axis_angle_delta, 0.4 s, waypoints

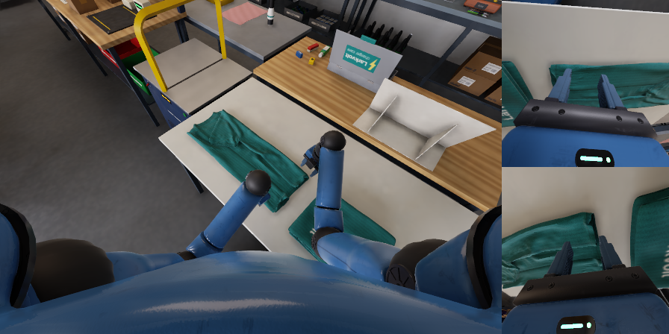R 509 -251 121, 11 8 -99, -79 -60 -13, 50. L 382 -21 121, 20 0 -98, 78 61 16, 50. Base. Head 0 60. Camera 97 0 846, 50 0 -87, 0 -100 0

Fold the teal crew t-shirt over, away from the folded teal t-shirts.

right position: 1.8 0.1 -0.7; rotation: -0.05 0.07 1.00 8.0
left position: 0.0 -8.2 -0.6; rotation: -0.30 0.08 0.95 7.4
base: 0.0 0.0 0.0
